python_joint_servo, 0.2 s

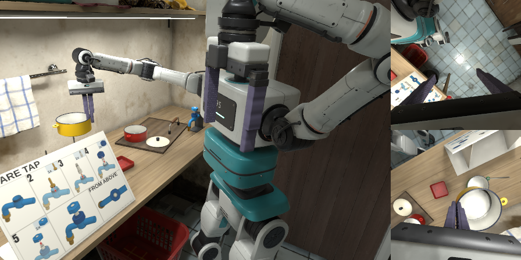R joints 95 58 -79 77 -91 106 -71, 510 -414 262, 0 0 -100, 100 2 0, 4. L joints 2 138 32 97 -35 106 -151, 312 311 497, 0 0 -100, 0 100 0, 128. Torso joints 393. Base. Camera 584 714 707, -41 -81 -41, -90 43 5
right.servo_j([1.664, 1.004, -1.378, 1.343, -1.580, 1.850, -1.246])
right.gripper.move(0.004)
left.servo_j([0.035, 2.409, 0.550, 1.700, -0.613, 1.854, -2.628])
left.gripper.move(0.128)
torso.move(0.393)
base.move(0.000, 0.000, 0.000)

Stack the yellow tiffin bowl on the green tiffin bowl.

right.servo_j([1.667, 0.880, -1.385, 1.206, -1.614, 1.829, -1.448])
right.gripper.move(0.000)
